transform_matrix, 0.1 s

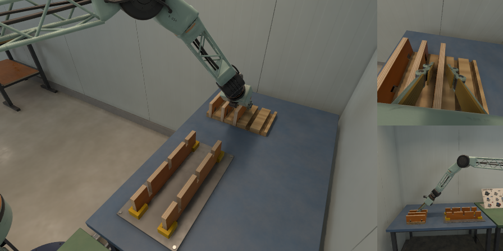R 1091 -522 76, 71 -1 -71, -2 -100 0, 42. Base. Camera 86 -778 743, 67 40 -63, 50 -86 -1
matrix: 0.705 -0.019 0.709 1.091 -0.013 -1.000 -0.014 -0.522 0.709 0.001 -0.705 0.076; gripper: 0.042
base: 0.000 0.000 0.000

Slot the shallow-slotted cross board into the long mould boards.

matrix: 0.705 -0.019 0.709 1.091 -0.013 -1.000 -0.014 -0.522 0.709 0.001 -0.706 0.076; gripper: 0.010
